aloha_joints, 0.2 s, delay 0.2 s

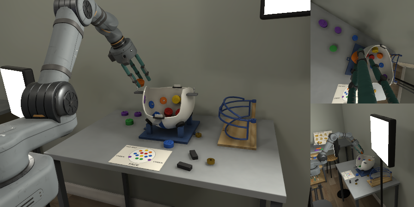R joints 10 -21 31 75 -39 57 -61, 764 -12 235, 49 -21 -85, 79 -31 53, 48. Torso joints 671. Base. Camera -196 -488 437, 88 38 -29, 38 -92 -7
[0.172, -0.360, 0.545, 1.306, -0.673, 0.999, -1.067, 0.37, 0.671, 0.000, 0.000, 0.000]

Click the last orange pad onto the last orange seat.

[0.330, -0.325, 0.566, 1.218, -0.331, 0.915, -1.196, 0.33, 0.671, 0.000, 0.000, -0.001]
